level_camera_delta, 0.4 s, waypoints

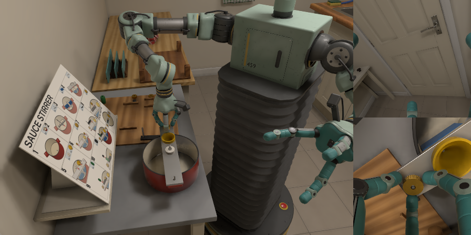R -62 662 791, 0 100 0, -85 0 -52, 33, tips 0 -24 146, 21 12 147, -21 12 147. L 228 394 345, -88 7 -47, -47 -7 88, 142, tips 0 82 147, 71 -41 147, -71 -41 147. Base. Camera 788, -2 62 79, 100 3 0

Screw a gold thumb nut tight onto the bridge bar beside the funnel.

R499500500500468500498t500502500i498499500m502499500 L500500500500500500500 B500500500
